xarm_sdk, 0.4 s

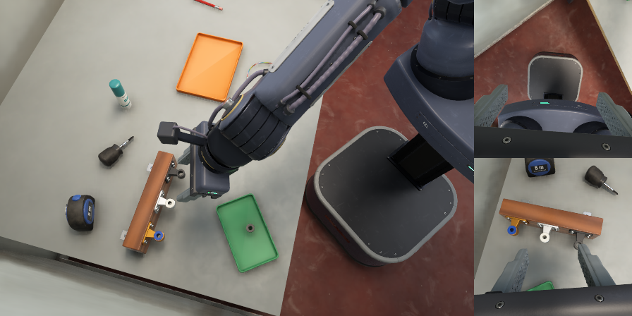R 677 -268 160, 42 -29 -86, -57 -82 -1, 60. L 374 44 390, 0 0 -100, 0 -100 0, 110. Camera 731 -62 743, -24 -29 -93, -79 61 2
right.set_servo_cartesian([677.0, -267.9, 160.4, -179.7, -30.3, -35.3])
right.set_gripper_position(466)
left.set_servo_cartesian([374.2, 44.3, 390.2, -180.0, 0.1, 0.0])
left.set_gripper_position(850)

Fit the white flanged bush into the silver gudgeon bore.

right.set_servo_cartesian([671.3, -266.4, 164.5, -179.8, -30.2, -35.3])
left.set_servo_cartesian([374.7, 44.2, 390.0, -180.0, 0.1, 0.0])
